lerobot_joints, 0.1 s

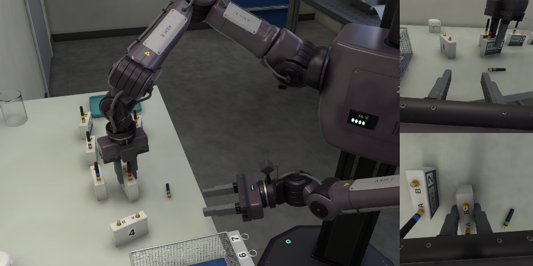R joints -21 123 0 94 -63 28 50, 429 -517 49, 0 0 -100, -84 54 0, 24. L joints 92 -7 -128 99 25 -43 -83, 409 -296 48, 49 -85 -21, -87 -50 0, 50. Torso joints 565. Camera 1002 8 692, -73 -40 -56, -49 87 1
{"right_j1.pos": -21.4, "right_j2.pos": 122.6, "right_j3.pos": 0.2, "right_j4.pos": 93.5, "right_j5.pos": -63.3, "right_j6.pos": 28.4, "right_j7.pos": 49.9, "right_grip.pos": 22, "left_j1.pos": 92.4, "left_j2.pos": -6.6, "left_j3.pos": -127.6, "left_j4.pos": 99.2, "left_j5.pos": 24.8, "left_j6.pos": -43.5, "left_j7.pos": -83.2, "left_grip.pos": 46, "t1.pos": 565.0}

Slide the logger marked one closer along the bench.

{"right_j1.pos": -21.1, "right_j2.pos": 124.9, "right_j3.pos": 1.5, "right_j4.pos": 96.9, "right_j5.pos": -62.5, "right_j6.pos": 29.1, "right_j7.pos": 44.9, "right_grip.pos": 0, "left_j1.pos": 92.5, "left_j2.pos": -6.5, "left_j3.pos": -127.6, "left_j4.pos": 99.3, "left_j5.pos": 24.9, "left_j6.pos": -43.5, "left_j7.pos": -83.2, "left_grip.pos": 46, "t1.pos": 565.0}
